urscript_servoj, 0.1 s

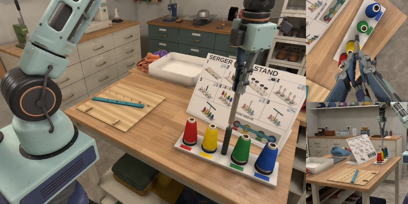R joints 12 38 -48 78 28 77 -20, 442 -370 303, 0 0 -100, -65 -76 0, 8. Torso joints 408. Base. Camera -137 -479 597, 67 50 -54, 58 -81 -3
servoj([0.2113, 0.6569, -0.8430, 1.3565, 0.4896, 1.3391, -0.3574])
rq_move(240)
set_torso([0.408])
set_base([0.000, 0.000, 0.0000])

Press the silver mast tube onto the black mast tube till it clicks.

servoj([0.2100, 0.6562, -0.8434, 1.3582, 0.4893, 1.3375, -0.3562])
rq_move(255)
set_base([0.000, 0.000, -0.0001])
